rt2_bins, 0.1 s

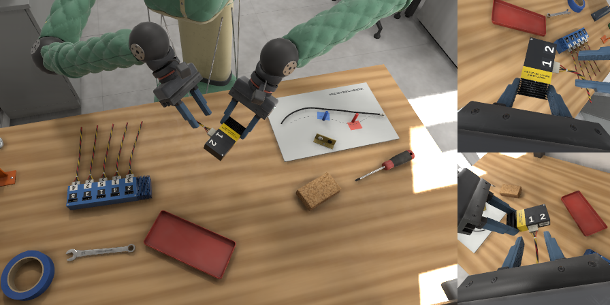R 702 351 197, 20 63 -75, 97 -24 6, 41. L 671 433 156, 50 -31 -81, -24 -95 22, 55. Camera 1148 578 860, -49 -16 -86, -35 94 2

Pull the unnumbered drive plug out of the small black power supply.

0 130 132 123 129 127 128 160 128 128 128 128 128 128 151
